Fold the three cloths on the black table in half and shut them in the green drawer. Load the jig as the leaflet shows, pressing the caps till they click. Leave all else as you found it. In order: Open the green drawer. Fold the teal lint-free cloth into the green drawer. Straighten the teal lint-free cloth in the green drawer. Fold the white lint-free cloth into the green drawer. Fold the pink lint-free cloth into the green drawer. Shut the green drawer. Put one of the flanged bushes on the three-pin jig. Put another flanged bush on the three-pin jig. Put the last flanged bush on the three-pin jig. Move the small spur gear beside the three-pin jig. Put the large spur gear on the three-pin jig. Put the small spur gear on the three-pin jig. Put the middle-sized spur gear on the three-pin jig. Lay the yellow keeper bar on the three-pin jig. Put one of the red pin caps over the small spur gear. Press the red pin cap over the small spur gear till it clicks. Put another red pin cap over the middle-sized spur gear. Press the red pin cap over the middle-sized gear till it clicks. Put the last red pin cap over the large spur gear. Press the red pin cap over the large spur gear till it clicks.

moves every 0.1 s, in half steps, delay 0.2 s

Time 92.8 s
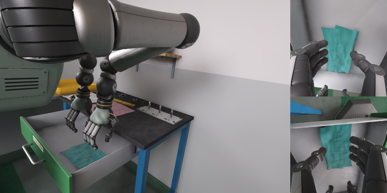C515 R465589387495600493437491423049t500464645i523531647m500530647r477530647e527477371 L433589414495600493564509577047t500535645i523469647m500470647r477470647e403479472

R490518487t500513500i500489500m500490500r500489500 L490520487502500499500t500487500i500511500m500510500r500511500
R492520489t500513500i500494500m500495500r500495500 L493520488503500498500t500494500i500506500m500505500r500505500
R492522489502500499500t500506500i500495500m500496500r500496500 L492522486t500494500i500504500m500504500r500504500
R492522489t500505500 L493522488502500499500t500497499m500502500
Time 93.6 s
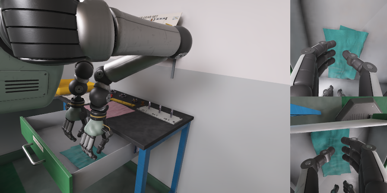C515 R462598382497600496437494423014t500483645i523514647m500514646r477514646e524485375 L429598408496600496564505577013t500517644i523486647m500486646r477486646e409488469

R494522489 L492522489502500499500
R493522490502500499500 L492522489502500499500t500501501
R494522492503500498500 L494522489503500498500
R494522492 L494522489
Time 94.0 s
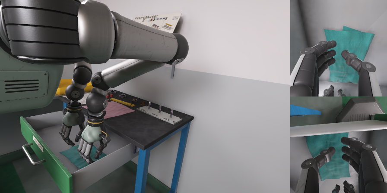C515 R460603380498600497436496423014t500483645i523514647m500514647r477515647e523490377 L428603406497600497564504577012t500516645i523486646m500486646r477486646e412493468

R494522492502500499500 L494522489502500499500
R494522492502500499500 L494522489502500499500
R494524492502500499500 L493522490502500496500
R495522494503500498500 L493522490
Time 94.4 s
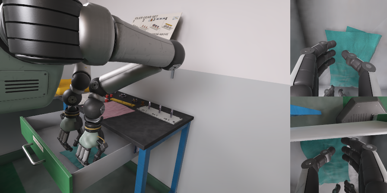C515 R459609379499600498436498423014t500483645i523514647m500514647r477514647e522495379 L427609404498600499564502577013t500516645i523486646m500486646r477486646e415498466

R496518495 L494520492502500499500
R496514495 L497514492
R496510495 L499508496
hold
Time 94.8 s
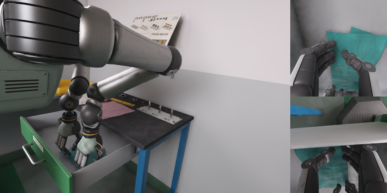C515 R458613378500600500436500423014t500483645i523514647m500514647r477514647e520500380 L426614402500600500564500577013t500516645i523486646m500486646r477486646e416504465

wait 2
L499500498
R499500498
R500502500 L499500498
L499502498
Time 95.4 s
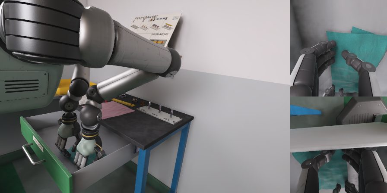C515 R458614377500600500436500423014t500483645i523514647m500514647r477514647e520502380 L426614402500600500564500577013t500516645i523486646m500486646r477486646e416505465

R499500498
R499500498
R499502498 L499500498
L499502498
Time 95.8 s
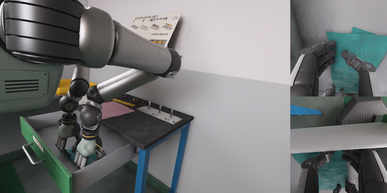C515 R458615377500600500436500423014t500483645i523514647m500514647r477514647e520502380 L426615402500600500564500577013t500516645i523486646m500486646r477486646e416505464

hold
R499500498
R499502498 L500500500
L500502500
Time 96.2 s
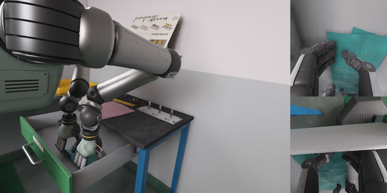C515 R458615377500600500436500423014t500483645i523514647m500514647r477514647e520502380 L426615402500600500564500577013t500516645i523486646m500486646r477486646e416506464

L499502498
R499500498
R499502498 L499500498
hold
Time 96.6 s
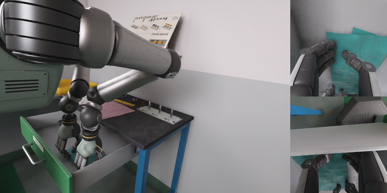C515 R458616377500600500436500423014t500483645i523514647m500514647r477514647e520503380 L426616402500600500564500577013t500516645i523486646m500486646r477486646e416506465

L499500498
hold
L499500498
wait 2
R500500500503500498500 L502498499503500498500
R500500500506500495500 L503498500506500495500
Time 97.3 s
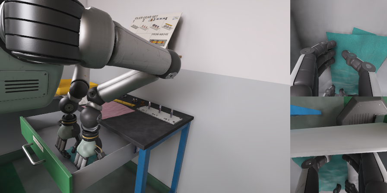C515 R458616377500600500436500423014t500483645i523514647m500514647r477514647e520503379 L426616402500600500564500577013t500516645i523486646m500486646r477486646e416506464

R501500502511500492500 L503500500510500490500e505518494
R502498503514502489500 L504500502513500488500e502532493
R501498502513502490500e482512513 L501500502510500490500
R501500502508500494500e492514503 L501498502508500494500
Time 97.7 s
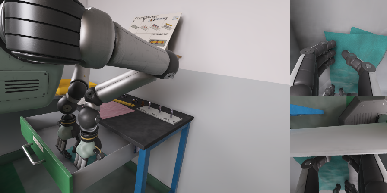C515 R459616378504600505437506423014t500483645i523514647m500514647r477514647e518504381 L426616403504600505563494577013t500516645i523486646m500486646r477486646e418508463

R500500500e496510498 L502498499505500496500
R500500497502500499500e502504499 L500500497
Re503502498
hold
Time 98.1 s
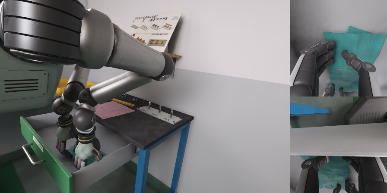C515 R459616379508599511437514424013t500483645i523514646m500514647r477514647e515506383 L427616403509599510563486577013t500516645i523486646m500486646r477486646e420511461

hold
Lm500500501
hold
R502500499 Lr500500501
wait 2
Ri500501501
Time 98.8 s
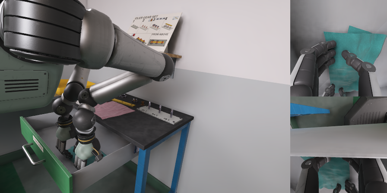C515 R459616378508599511436514424013t500483645i523514646m500514647r477514647e515506383 L427616403509599510563486577012t500516645i523486646m500486647r477486646e420511461

Lm500499500
Lr500499500
Rm500501500
Ri500502500
Lm500499500r500499500
R499502498
L500502500
Lm500499501
Ri500502501 L499500498
Lm500498501
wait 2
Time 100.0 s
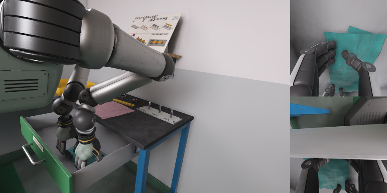C515 R459616378508599511437514424014t500483645i523514646m500514646r477514646e515506383 L427616403509599510563486577012t500516645i523486646m500486647r477486646e419511461

Rm500500501
Ri500502502
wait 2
Ri500503501m500501500
Lm500497501r500498501
Rm500502500
hold
L499502498
Ri500504501
R500500500 L500502500
L501500502
R501500502 L502500503
R502502503 L504500505
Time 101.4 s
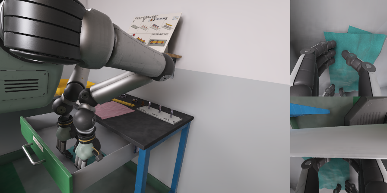C515 R460616379509599511437514424014t500483645i523515647m500515647r477514647e515506383 L427616403509599510563486577013t500516645i523486646m500485647r477485647e419511461

R504500505 L506500508
R505500506i500502501m500499500 L509500508
R506500508i500501501 L509500508
R505500506 L508500507m500499500r500500501
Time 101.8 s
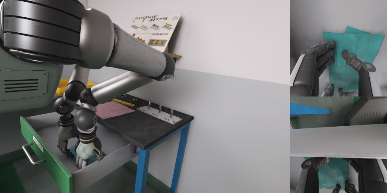C515 R460616379509599511437514424014t500483645i523516647m500515647r477514647e516506382 L428616405509599510563486577014t500516645i523486646m500484647r477485647e418510462

R505500506i500500501 L507500510m500500501r500501500
R505500506 L507500510m500501500
R505500506 L509498508
R505500506i500500501 L509498508
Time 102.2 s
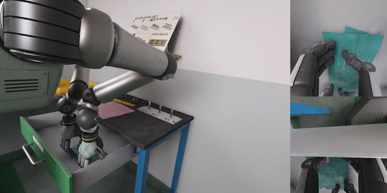C515 R461616381509599511437514424014t500483645i523516647m500514647r477514647e517505381 L430616407509599510563486577015t500516645i523486646m500484647r477485647e417509463

R505500506 L509500508
R505500506 L508500507
R506500508i500501500 L506500508
R506498508 L507500510
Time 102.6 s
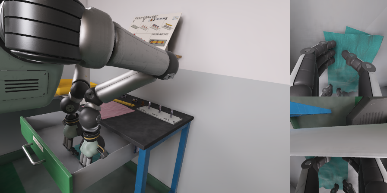C515 R463616383509599511437514424013t500483645i523514647m500514647r477514647e518504381 L432616409509599510563486577014t500516645i523486646m500485647r477485647e415508465

R505500506 L507500510m500501500
R504500505 L508500507
R502500503 L505498504m500501499r500500499
R502500503 L502500503
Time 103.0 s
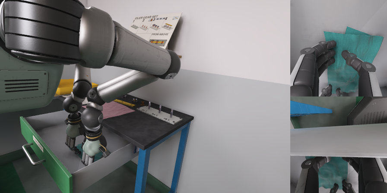C515 R464616384508599511436514424013t500483645i523515647m500514647r477514647e519503380 L434616412509599511563486577013t500516645i523486646m500485647r477485647e414507466

Ri500500499
Lm500499500
Lr500500501
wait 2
R499492498 L500494500
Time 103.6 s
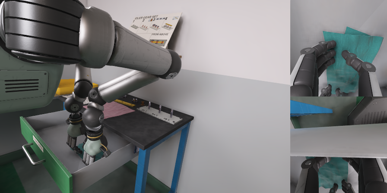C515 R465616385508599511436514424013t500483645i523515646m500514647r477514647e520503379 L434616412509599511563486577013t500516645i523486646m500486646r477486646e413507466

R499488498 L500488500
R499486498 L499484498
R499486498t500499500i500502501m500502500r500502500 L499486498t500502500i500498501m500498501r500498500
R498490501497500500500t500495500i500505501m500506500r500506500 L500490500498500501500t500505500i500495501m500495501r500495500
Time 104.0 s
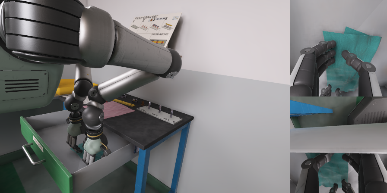C515 R465615385508599511436514424013t500483645i523515646m500514647r477514647e520502379 L434615412509599511563486577013t500516645i523486646m500486646r477486647e413506466

R498496504496500501500t500492500i500508501m500509500r500509500 L501496502498500504500t500509500i500491500m500492500r500491500
R499498508495500504500t500489500i500511500m500511500r500511500 L500500503496500505500t500511500i500489500m500489500r500489500
R498498511494500505500t500491500m500509500r500509500 L500500503494500505500t500510500i500491500m500491500r500491500
R496500511492500506500 L501498504492500506500i500494500
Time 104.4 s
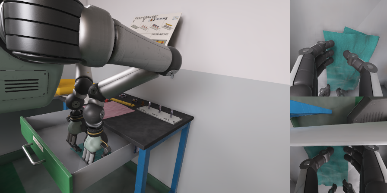C515 R465613386508599509436512424024t500479645i523520647m500520647r477520647e520500379 L434613413507599509563488577023t500521645i523480647m500480647r477480647e413504467

R496500511492498506500 L501498504492500506500t500503500
R496498511492498506500 L501498504492500506500
R497498512493500508500 L501498504492500506500
R499498508495500506500 L501498504495500506500
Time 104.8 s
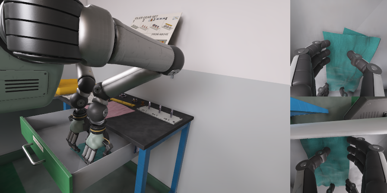C515 R464613388503600503437504423038t500472645i523527647m500527647r477527647e522500378 L435613414503600503563496577038t500529645i523473647m500473647r477473647e409503469

R498500504497500502500 L500500503498500504500
R498504501 L500504500
R499508498 L499508498
R499510498 L499510498
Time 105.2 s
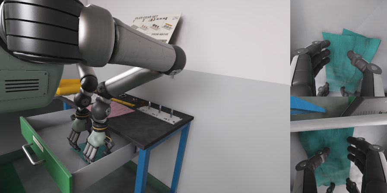C515 R463613390500600499436500423039t500471645i523527647m500527647r477528647e523499377 L435613415499600500564500577038t500529645i523473647m500473647r477473647e407502470

R499510498 L499510498
L499506498
hold
hold
